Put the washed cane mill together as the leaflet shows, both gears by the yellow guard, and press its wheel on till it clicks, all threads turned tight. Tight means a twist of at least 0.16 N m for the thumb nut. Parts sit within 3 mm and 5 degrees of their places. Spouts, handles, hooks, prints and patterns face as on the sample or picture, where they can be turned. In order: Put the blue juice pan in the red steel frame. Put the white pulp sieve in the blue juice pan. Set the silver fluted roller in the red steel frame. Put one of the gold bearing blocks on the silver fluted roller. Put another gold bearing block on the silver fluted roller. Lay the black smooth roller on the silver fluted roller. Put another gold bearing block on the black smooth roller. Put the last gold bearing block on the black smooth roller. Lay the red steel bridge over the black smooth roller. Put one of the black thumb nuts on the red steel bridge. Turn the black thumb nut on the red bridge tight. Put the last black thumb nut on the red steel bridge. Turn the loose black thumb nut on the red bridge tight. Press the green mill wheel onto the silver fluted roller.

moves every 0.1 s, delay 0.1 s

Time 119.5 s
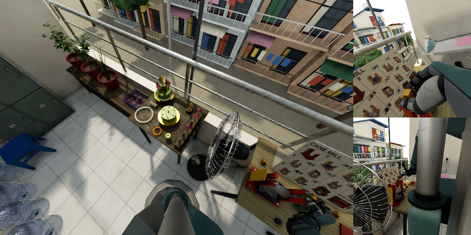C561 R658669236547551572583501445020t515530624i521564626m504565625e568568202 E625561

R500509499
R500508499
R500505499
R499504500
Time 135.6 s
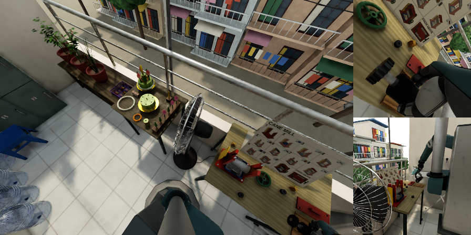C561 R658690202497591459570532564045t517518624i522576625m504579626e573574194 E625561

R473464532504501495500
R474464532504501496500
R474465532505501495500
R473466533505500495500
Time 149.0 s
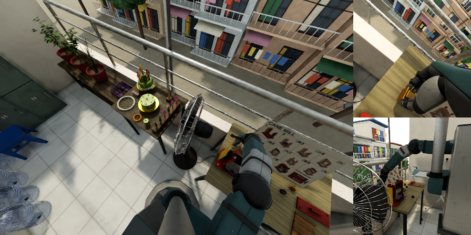C561 R605708315484597480562526574018t515530624i521562625m504564625e552598247 E625561

R501463476500503500500
R501459471500504501500
R501457469499504501500
R501457468499504501500
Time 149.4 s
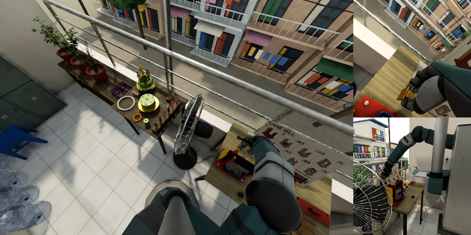C561 R605691304483597481566526571018t515530624i521562625m504564625e551578240 E625561

R502456468499504500500
R502457467500504500500
R503461464499505500500
R505466460499506501500
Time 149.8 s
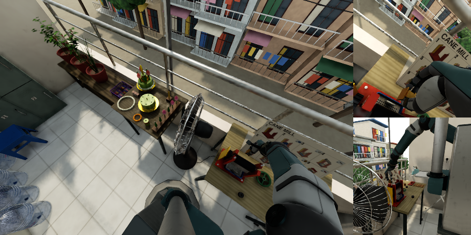C561 R606673289482597483570525567018t515530624i521562625m504564625e547560229 E625561

R506475454499507501500
R507484450499508500500
R509494448500509500500
R511503448500510500500
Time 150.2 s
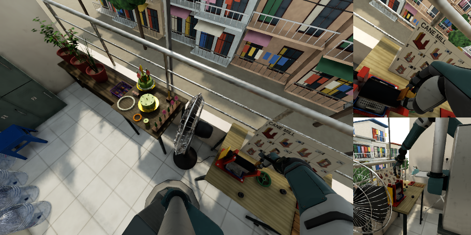C561 R609666269480597485578525558018t515530624i521562625m504564625e545550217 E625561

R512515452499509501500
R513527458499508501500
R514537466500507500500
R513543473500506500500
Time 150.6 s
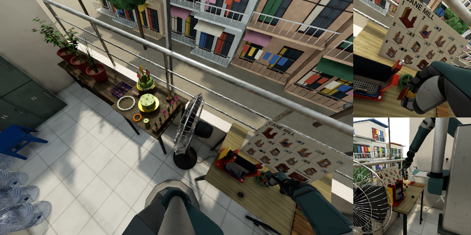C561 R614676251477597487584526547018t515530624i521562625m504564625e551553212 E625561

R512547478500505500500
R512547480500504500500
R512547480500504500500
R511547482500504499500
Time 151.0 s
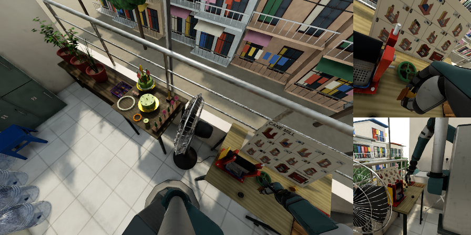C561 R619697242476596488587527541018t515530624i521562625m504564625e563566212 E625561

R509542485500503499500
R506535489500502500500
R503525493500502500500
R501516497
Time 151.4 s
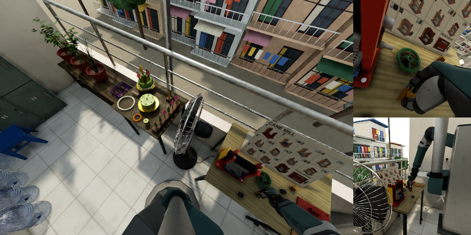C561 R621713238475596489589527537018t515530624i521562625m504564625e570578212 E625561

hold
R500501500
hold
hold
R500502500501499498500
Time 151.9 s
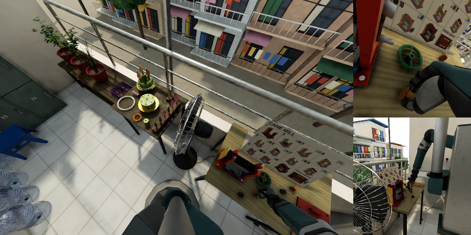C561 R622715238476596490589526537018t515530624i521562625m504564625e571580212 E625561

R500505500501499497500
R501506500501499496500
R501505500501499496500
R500503500
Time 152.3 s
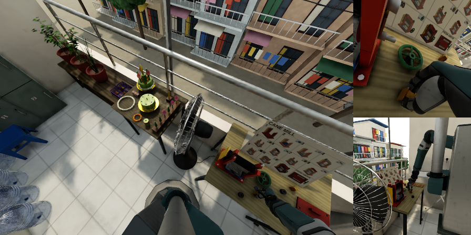C561 R622717238481598491590521539018t515530624i521562625m504564625e571581213 E625561

hold
hold
Rt500508498i499495499m500497499
Rt500503500i500498500m500499500
Rt500499500i500501500m500501500
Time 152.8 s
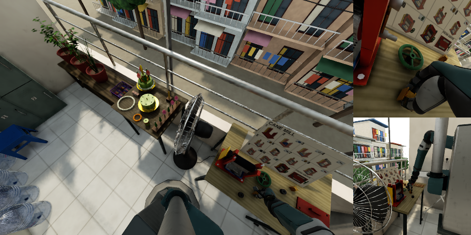C561 R622718238482598491590521539019t515530624i521563625m504565625e571581213 E625561

Rt500497500i500503500m500503500
Rt500495500i500505500m500505500
Rt500487500i500511500m500511500
Rt500490500m500508500
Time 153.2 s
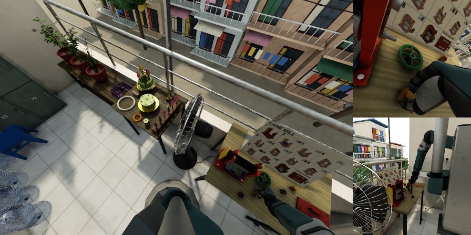C561 R622718238482598491590521539028t515526625i521567626m504569625e571581213 E625561

hold
Rt500499500
hold
hold
R500496500
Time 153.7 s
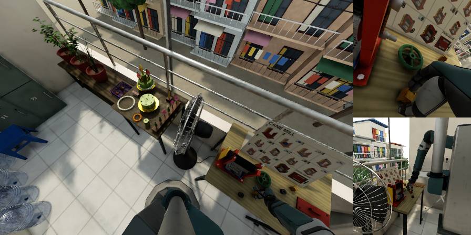C561 R622718238482598491590521539043t515518625i521576625m504576625e571581213 E625561

R500492500
R500486500
R499482499
R499483499
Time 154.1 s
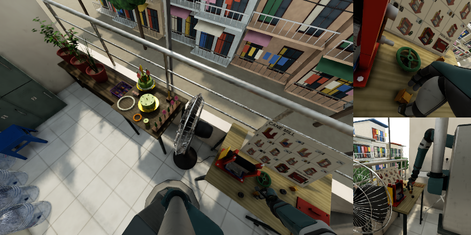C561 R622712238482598491590520539043t515518625i521576625m504576625e569577212 E625561

R500488500
hold
hold
hold
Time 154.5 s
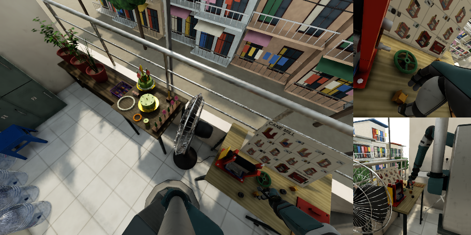C561 R622709238482598491590521539043t515518625i521576625m504576625e568574212 E625561

hold
R495499501500498500500
R490498502499496499500
R481496503498493498500
R472496505497489497500
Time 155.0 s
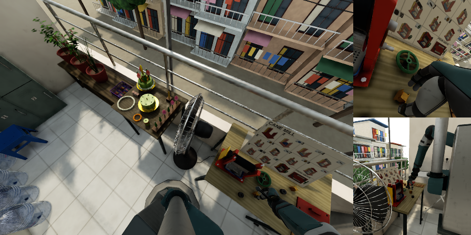C561 R620708238483598489588520543043t515518625i521576625m504576625e567572213 E625561

R463494508496484496500
R456492511495480495500
R454491513495477494500
R454491514495476494500
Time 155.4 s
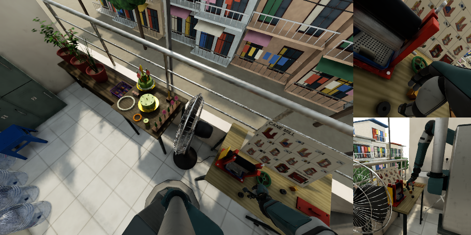C561 R603706241494598480576517563043t515518625i521576625m504576625e560565217 E625561

R457491515494475494500
R460492515495475493500
R468493514496479494500
R475494513496483495500
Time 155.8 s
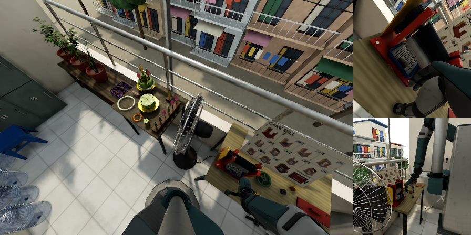C561 R586702247514595473550517585043t515518625i521576625m504576625e551560223 E625561

R483496510497488497500
R490498506499493498500
R495499503500497499500
hold
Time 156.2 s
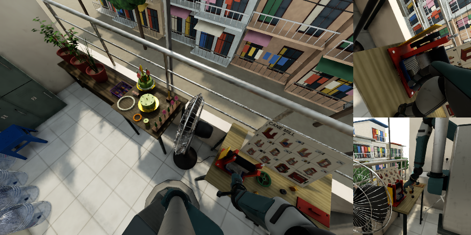C561 R581700250523594473536517592043t515518625i521576625m504576625e548558225 E625561

hold
hold
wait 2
B504500500
B513500499
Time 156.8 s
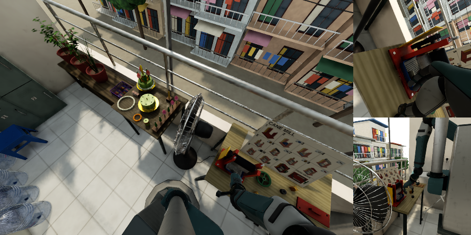C561 R580700250522594473536517592043t515518625i521576625m504576625e549558225 E625561

B522500498
B531500497
B538500496
B546500495
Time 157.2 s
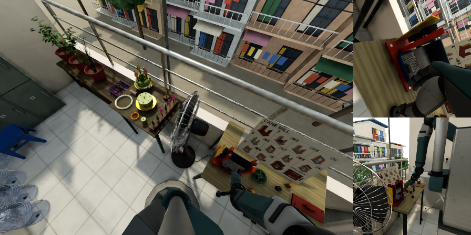C561 R581700250522594473536517592043t515518625i521576625m504576625e550558224 E625561

B552500494
B558500494
B562499494
B567499493
